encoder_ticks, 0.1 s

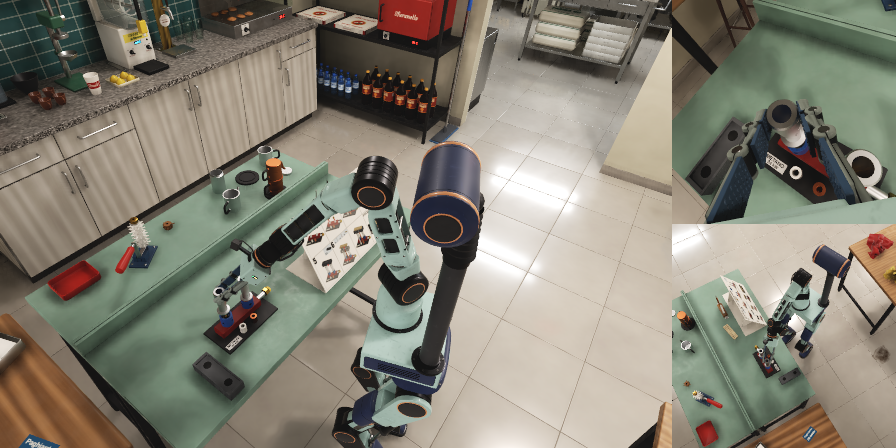R joints -43 12 -40 134 113 23 56, 542 119 189, 65 31 -69, 42 -91 0, 34. Torso joints 370. Base. Camera -18 810 1199, 21 -72 -66, -96 -30 1
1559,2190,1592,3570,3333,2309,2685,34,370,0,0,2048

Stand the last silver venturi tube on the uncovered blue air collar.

1559,2195,1591,3573,3344,2313,2675,0,370,0,0,2048
